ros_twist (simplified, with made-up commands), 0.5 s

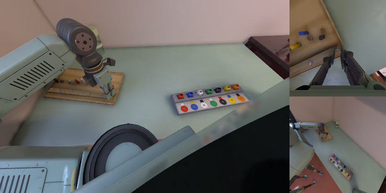R 528 4 56, 0 0 -100, -87 -49 0, 16. Base. Head -27 57. Camera 218 -32 427, 48 -24 -84, -45 -89 0

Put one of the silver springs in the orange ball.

twist: {linear: {x: 0.000, y: 0.000, z: -0.016}, angular: {x: 0.00, y: 0.00, z: 0.00}}
gripper: {position: 0.016}
cmd_vel: {linear: {x: 0.000, y: 0.000}, angular: {z: 0.000}}
head: {pan: 0.00, tilt: 0.00}
